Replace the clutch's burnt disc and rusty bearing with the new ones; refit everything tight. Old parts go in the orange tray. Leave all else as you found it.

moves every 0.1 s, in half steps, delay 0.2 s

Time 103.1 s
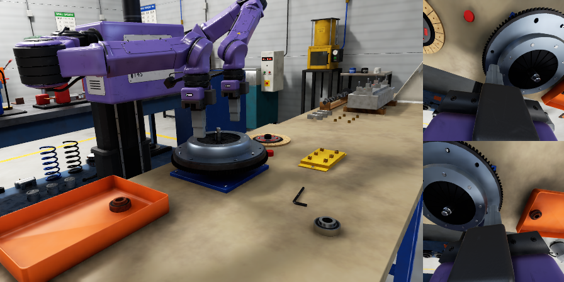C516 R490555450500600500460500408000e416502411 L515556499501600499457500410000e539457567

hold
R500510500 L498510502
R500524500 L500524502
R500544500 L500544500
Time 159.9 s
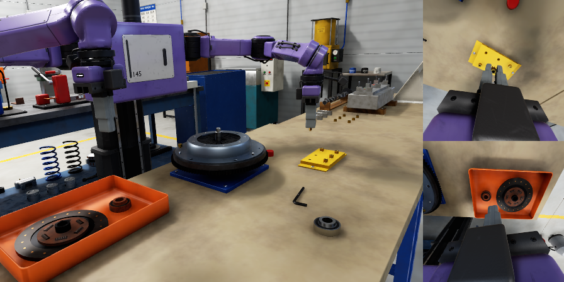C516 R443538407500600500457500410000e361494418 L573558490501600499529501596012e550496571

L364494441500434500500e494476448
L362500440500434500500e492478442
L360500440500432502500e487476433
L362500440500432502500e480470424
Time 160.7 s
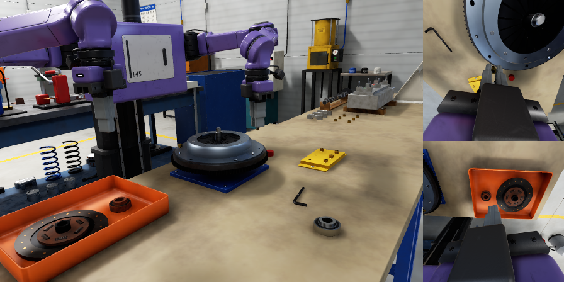C516 R443538407500600500456500410000e361494418 L528555471500600500455500589012e547488552

L362502440498432502500e437470404
L366520441498432502500e429482405
L373538444498434502500e426498410
L402536457498448502500e437502431
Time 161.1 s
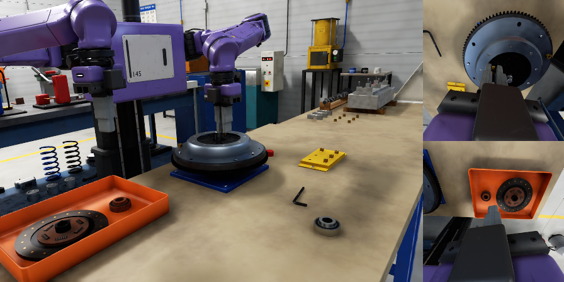C516 R443538407500600500457500410000e361494418 L500555459501600500419500559012e534481530

L436520471498464500500e457504456
L470506487e479502480
Le493504493
L500500500500498502500
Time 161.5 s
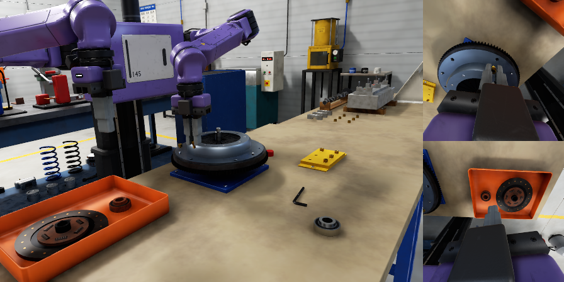C516 R443538407500600500457500410000e361494418 L483561451501600500405501532012e525482520

hold
hold
L500508500
L500516502
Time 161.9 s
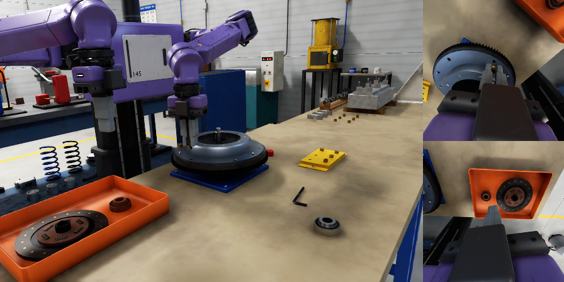C516 R443538407500600500457500410000e361494418 L483561451500600500405500531012e525482520

L500528502
L500536502
L500534500
L500528500
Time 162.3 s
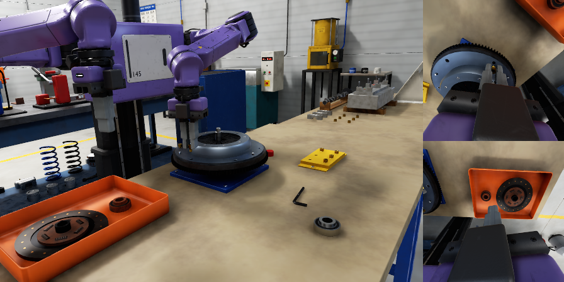C516 R443538407500600500456500410000e361494418 L483564451500600500405500531012e524484519

L500522500
L500518502500502500500
L500510500500510500500
L500506500500522500500
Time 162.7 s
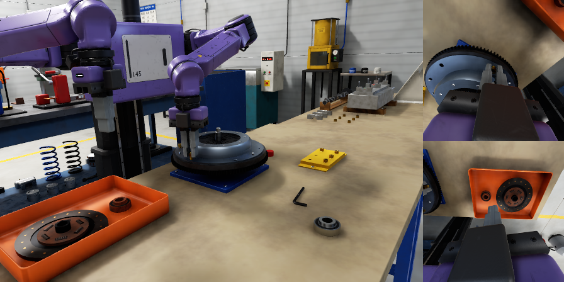C516 R443538407500600500456500410000e361494418 L483569451500600500405500531012e524487519

L500502500500546500500e506518503
L500502500500570500500
L500502500500586500500e509530506
L500502500498590500500
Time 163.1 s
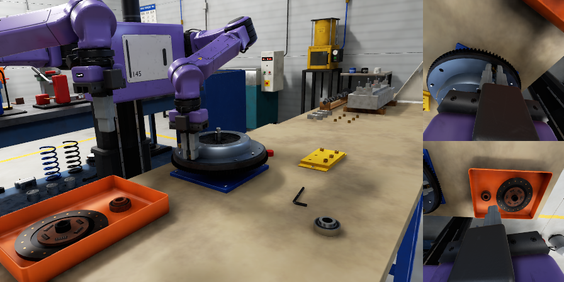C516 R443538407500600500457500410000e361495418 L483570451500600500412500548012e525489519

L500502500498574500500
L500502500500552500500e506522503
L500502500500528500500
hold
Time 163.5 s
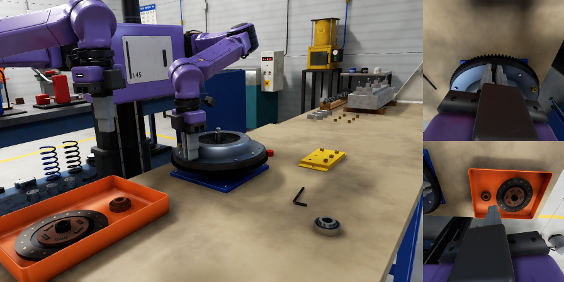C516 R443538407500600500456500410000e361495418 L483570451500600500442500582012e526492520

hold
hold
L500502500500500500510
hold
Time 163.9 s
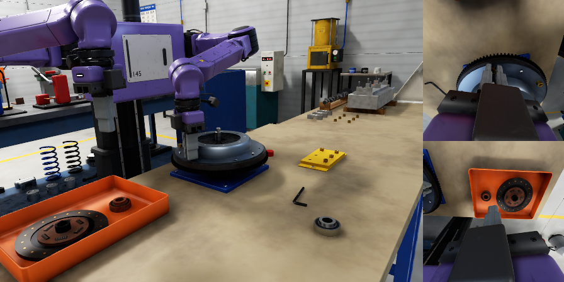C516 R443538407500600500457500410000e361494418 L483570451500600500453500588012e526494520

L500502500
hold
L500498500
L500490500
L502476500500500500503
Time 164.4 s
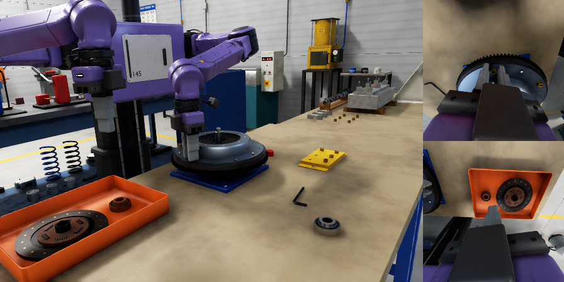C516 R443538407500600500456500410000e361494418 L483570451500600500453500588022e526494520

L509446506
L520422512
L541434521e531462536
L562464531e541486545
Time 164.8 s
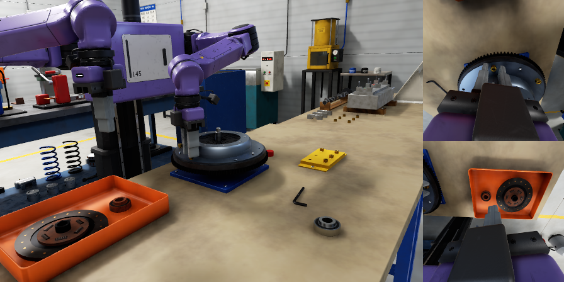C516 R443538407500600500456500410000e361494418 L483564452500600500453500588025e528489522

L592492546e556500566
L618500556e565502586
L633502565e565504598
L636500569e558504603
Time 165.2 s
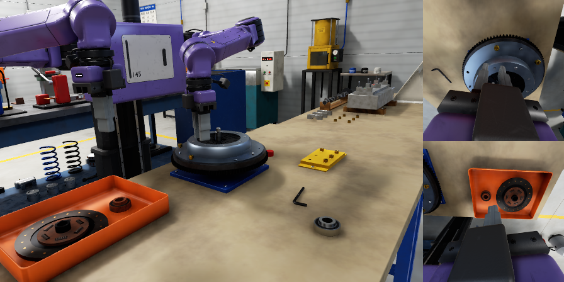C516 R443538407500600500456500410000e361494418 L493558456500600499453501588025e534487528

L636504569e548508601
L636508569e539516596
L637516568e531518594
L637524568e524522589
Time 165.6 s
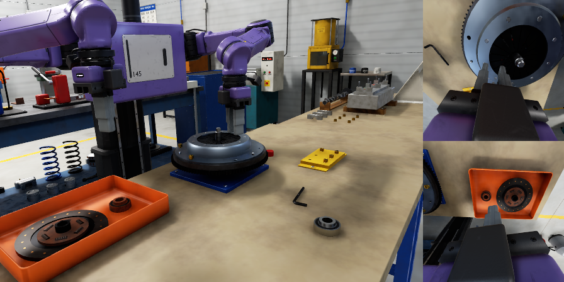C516 R443538407500600500457500410000e361494418 L521558470500600499453501588025e546489551

L635534567e516524576
L635540565e511528567
R500500500 L633542565e508526560
L633542565e504524551
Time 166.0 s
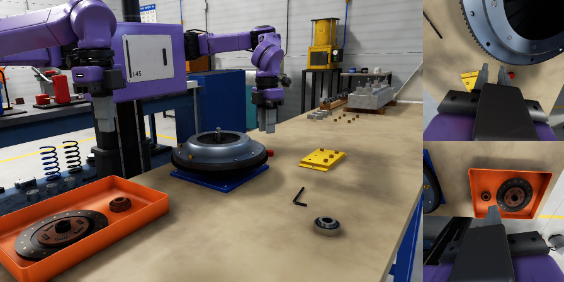C516 R443538407500600500456500410000e361495418 L545563482500600500453500588025e550493566

L633542565e501526541
L633542565e499526532
L626538562e499524520
L614536558e498522510
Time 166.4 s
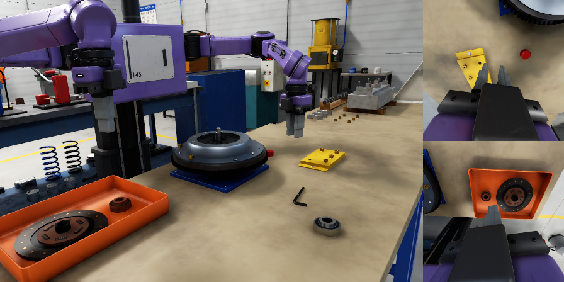C516 R443538407500600500456500410000e361495418 L569571494499600500453500588025e550498574

L586528543
L558518528
L529508511
hold
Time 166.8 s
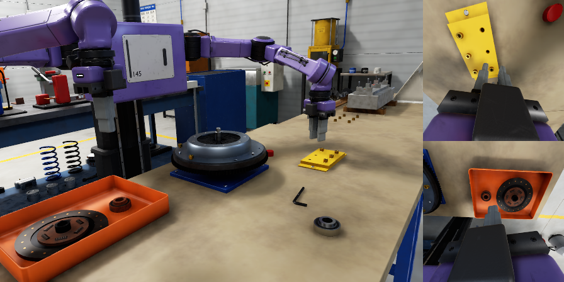C516 R443538407500600500457500410000e361494418 L589577503499600500453500588025e550501575

L502500500
hold
hold
L500524500
L500546500
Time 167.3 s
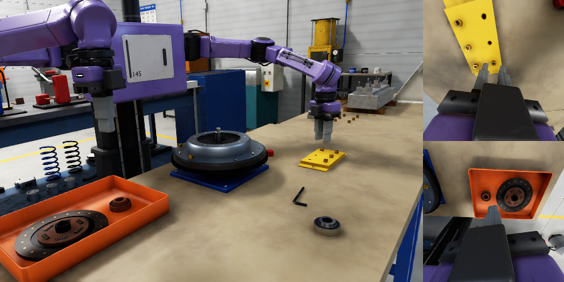C516 R443538407500600500456500410000e361494418 L591578504500600500453500588025e550501575

L498554502
L500540500
L500522500
L500508500500500500475
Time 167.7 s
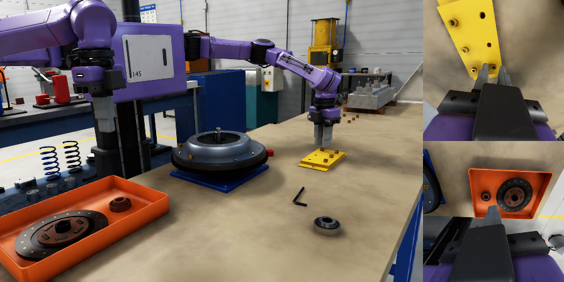C516 R443538407500600500457500410000e361494418 L591584504500600500453500588025e550504573

hold
hold
hold
hold
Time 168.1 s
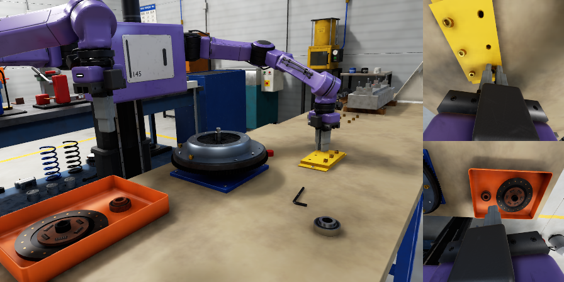C516 R443538407500600500457500410000e361494418 L591587504500600500453500588012e550505572

hold
L500484500
L498468500
L496448497500504500500e502484512
L491430494500508500500
L484406489500516500500
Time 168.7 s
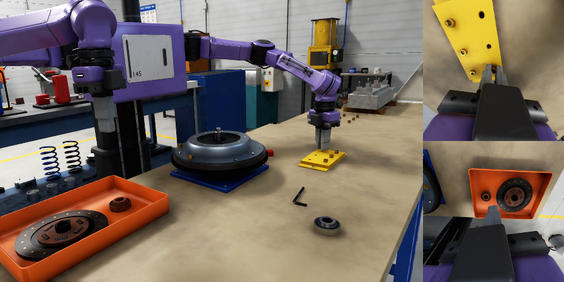C516 R443538407500600500456500410000e361494418 L591583504500600500453500588012e550503574

L475388482500522500500
L458388471500530500500e501460504
L440402458502536500500e502470490
L419434440502544500500
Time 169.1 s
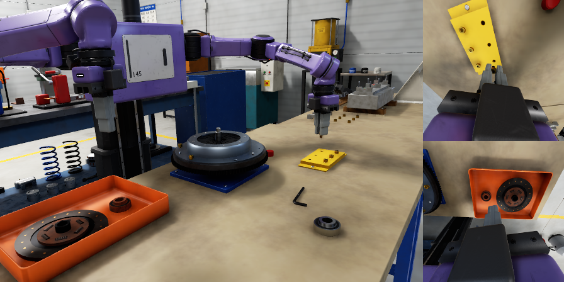C516 R443538407500600500457500410000e361494418 L588566502500600500462501593012e550496576

L401462425500548500500
L387486414500552500500
L379496409500554502500e495500432
L375500408500556502500e492506426
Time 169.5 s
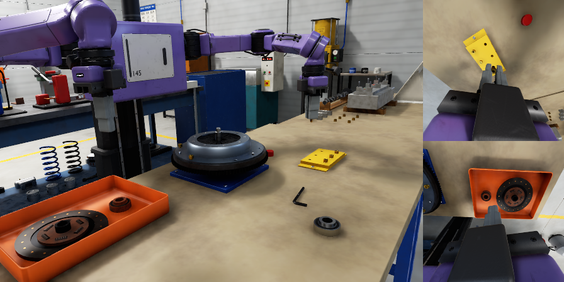C516 R443538407500600500457500410000e361494418 L573555491501600500489500599012e550492570

Re500506500 L375500408500554502500e487508419
L375500408500554500500e480502414
L375502408500554500500e473508406
L377500408500554500500e466510403
